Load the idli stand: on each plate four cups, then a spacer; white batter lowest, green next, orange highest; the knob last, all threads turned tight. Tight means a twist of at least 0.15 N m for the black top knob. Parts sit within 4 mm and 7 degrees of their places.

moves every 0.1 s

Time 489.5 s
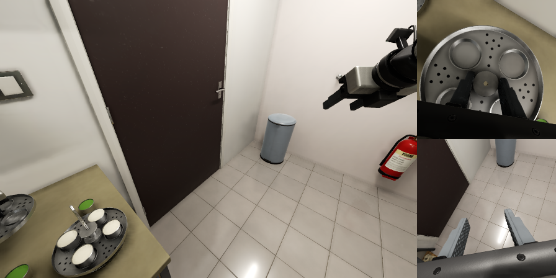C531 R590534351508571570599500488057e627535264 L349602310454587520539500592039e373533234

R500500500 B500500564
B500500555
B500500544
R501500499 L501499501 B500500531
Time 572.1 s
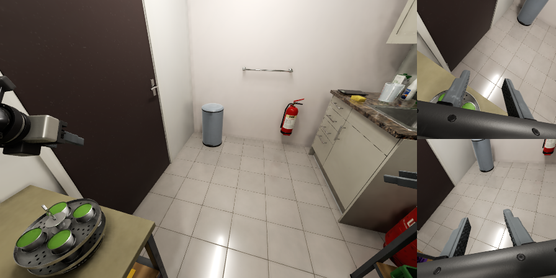C531 R637580332477552582596500527054e628516228 L410553334490571570599500514053e374530240

B500500567
R500500501 B500500570
B500500573
B500500575
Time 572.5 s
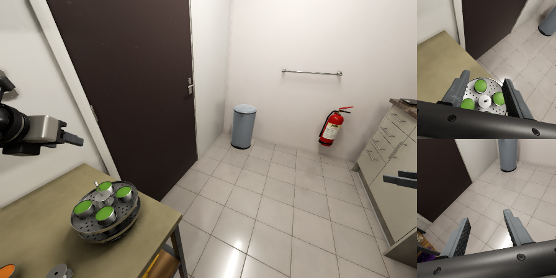C531 R636580333477551582596500527054e628516228 L410553334490571570599500514053e374530239

L500500499 B500500577
B500500579
B500500581
B500500582
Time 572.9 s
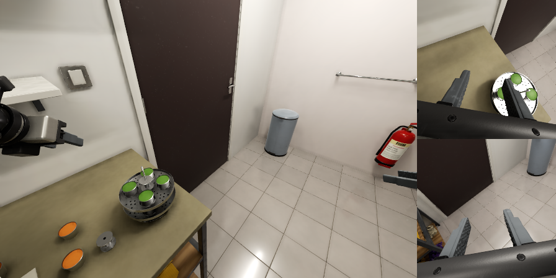C531 R636580333477552582596500527054e628516228 L410553334490571570599500514053e374530239

B500500584
B500500585
B500500587
B500500588
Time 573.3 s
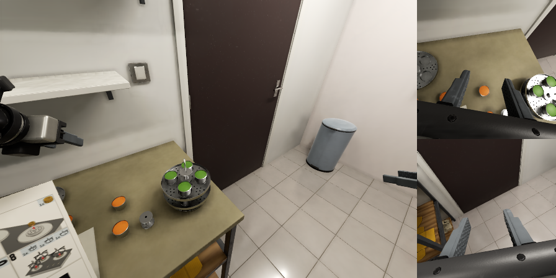C531 R636580333477552582596500527054e629516228 L410553334490571570599500514053e374530239

B500500588
B500500588
B500500589
B500500589
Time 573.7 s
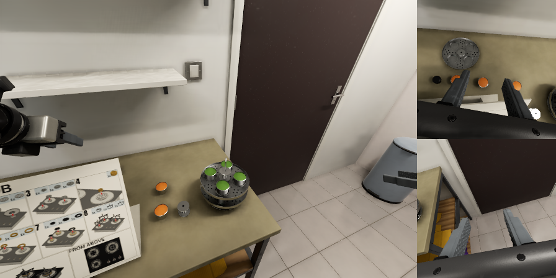C531 R636580333477552582596500527054e628516228 L410553334490571570599500514053e374530239

B500500589
B500500589
B500500589
B500500588
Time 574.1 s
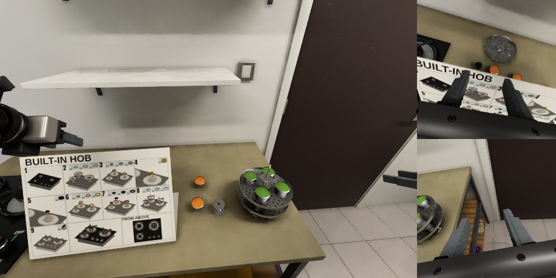C531 R636580333477552582596500527054e629516228 L410553334490571570599500514053e374530239

B500500587
B500500586
B500500585
B500500584
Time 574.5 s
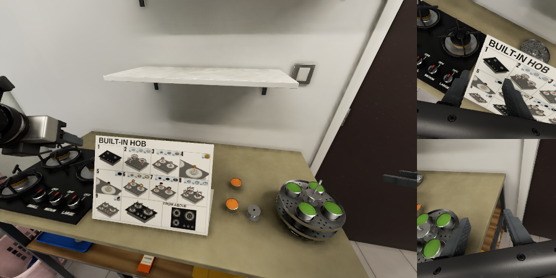C531 R636580333477552582596500527054e629516228 L410553334490571570599500514053e374530239

B500500582
B500500580
B500500578
B500500577
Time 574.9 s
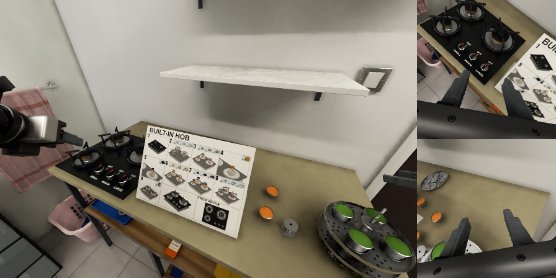C531 R636580333477552582596500527054e629516228 L410553334490571570599500514053e374530239

B500500575
B500500572
B500500569
B500500566
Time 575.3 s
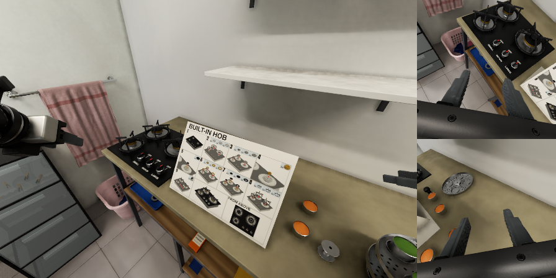C531 R636580333477552582596500527054e629516228 L410553334490571570599500514053e374530239

B500500563
B500500561
B500500558
B500500554
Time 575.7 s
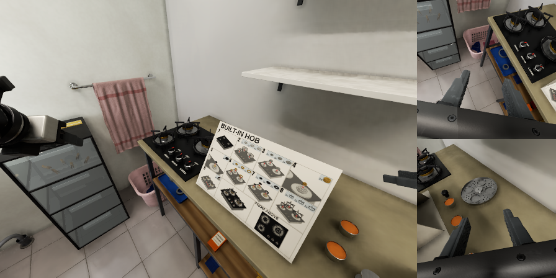C531 R636580333477552582596500527054e629516228 L410553334490571570599500514053e374530239

R501500499 L500500501 B500500551
B500500548
B500500544
L501500500 B500500540
